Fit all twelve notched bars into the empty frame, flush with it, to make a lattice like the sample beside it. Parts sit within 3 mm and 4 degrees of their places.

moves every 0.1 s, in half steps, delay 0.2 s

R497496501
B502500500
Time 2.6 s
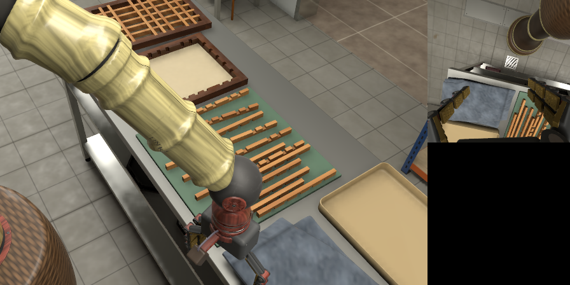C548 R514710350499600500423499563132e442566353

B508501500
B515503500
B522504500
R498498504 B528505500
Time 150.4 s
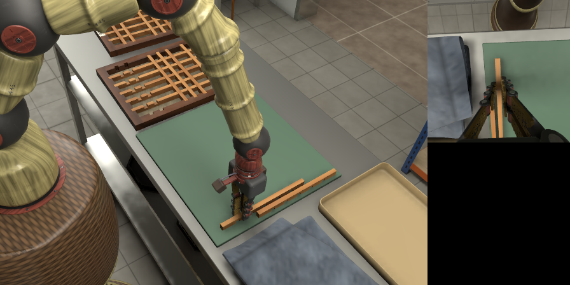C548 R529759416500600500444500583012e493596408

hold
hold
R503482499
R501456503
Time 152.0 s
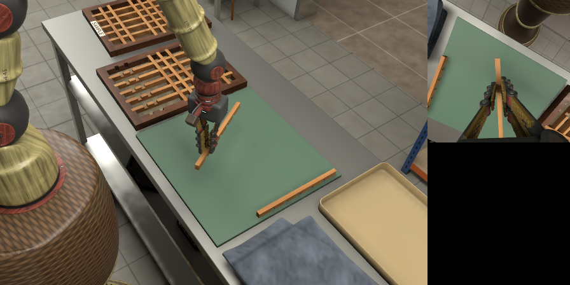C548 R502738460501600499407502536011e467578433

R445504595501462494500
R443504594501462494500
R443504594504462493500
R445504595504462493500
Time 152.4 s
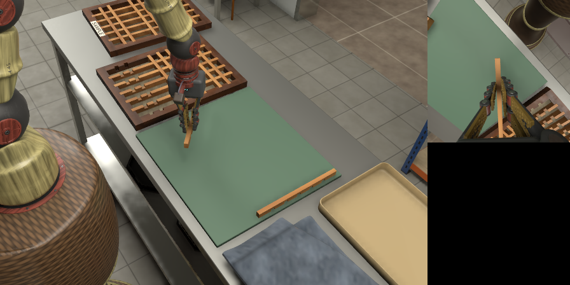C548 R488738482507600499400507505011e458578444

R444504593502462492500
R446504594505462491500
R445506595505462491500
R444510593504462493500
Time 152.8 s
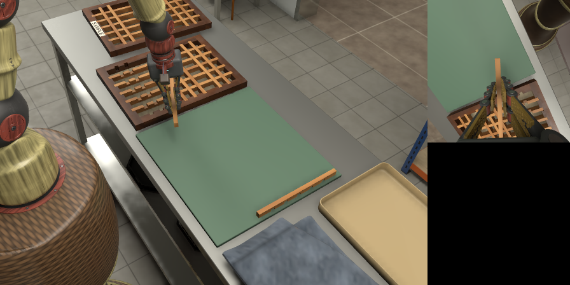C548 R476739502514599504404514477011e447579454

R446516594505462496500
R448524590506462497500
R457536577505472498500
R468546560503484499500
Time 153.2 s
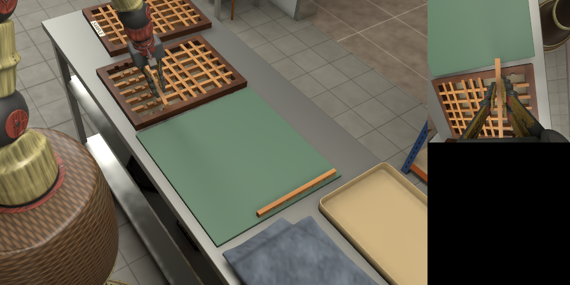C548 R465741519517598509413519455011e439584463

R484546535502492501500
R495538513
R504522502
hold
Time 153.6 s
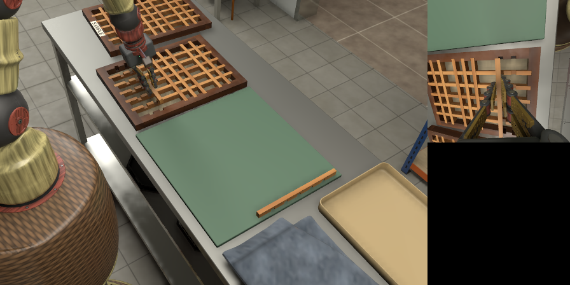C548 R459750528516598512417520448011e437591471

hold
R504502502
hold
hold
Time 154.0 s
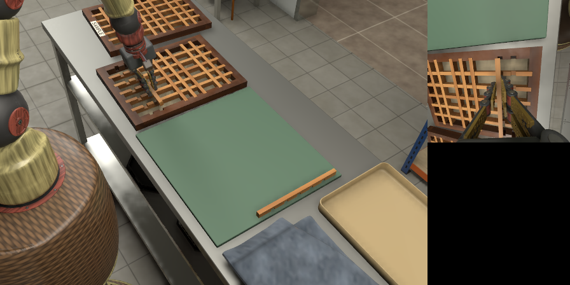C548 R459751528516598512417520448011e438592471

hold
hold
R503514499
R503524499
R504526500
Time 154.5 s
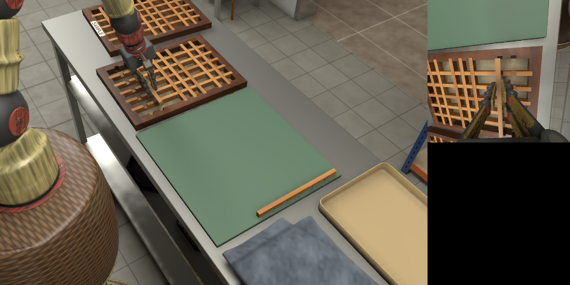C548 R459752527516598512417520448011e438592471

R506516501
R506510497500498500500
R506504494
R505504496498500499500
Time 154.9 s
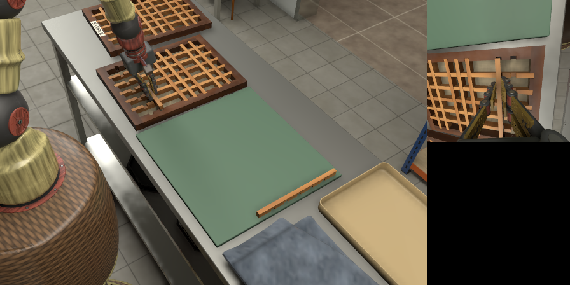C548 R460755527516598512417520448011e438595472

R504504500496500498500
R500504500
R499506497496500503500
R504508500490500510500
